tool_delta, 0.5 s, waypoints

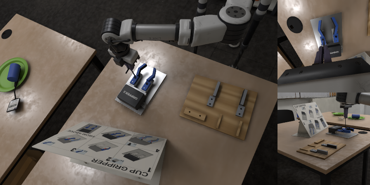R -177 660 402, 1 100 0, 85 -1 -53, 4. Camera 821, -19 90 38, 98 21 0

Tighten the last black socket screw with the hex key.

R500494514500500500496
